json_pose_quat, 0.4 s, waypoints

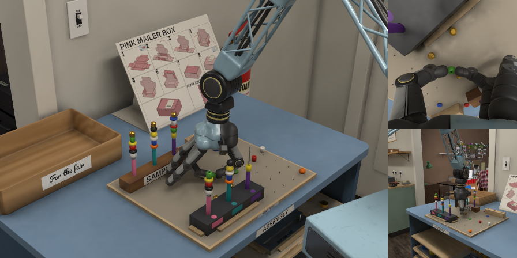R 686 121 37, 2 6 -100, 37 93 6, 14, tips 0 -22 158, 30 116 165, 0 16 160, -30 111 167. Camera -453 796 919, 77 -42 -49, -47 -88 1
{"arm": {"position": [0.686, 0.121, 0.037], "rotation": [0.004, 0.188, 0.982, 0.030], "gripper": 0.014, "thumb": [0.000, -0.022, 0.158], "index": [0.030, 0.116, 0.165], "middle": [0.000, 0.016, 0.160], "ring": [-0.030, 0.111, 0.167]}}

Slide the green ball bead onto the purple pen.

{"arm": {"position": [0.660, 0.109, 0.161], "rotation": [0.009, 0.387, 0.922, 0.026], "gripper": 0.000, "thumb": [0.000, -0.020, 0.157], "index": [0.030, 0.118, 0.164], "middle": [0.000, 0.013, 0.159]}}
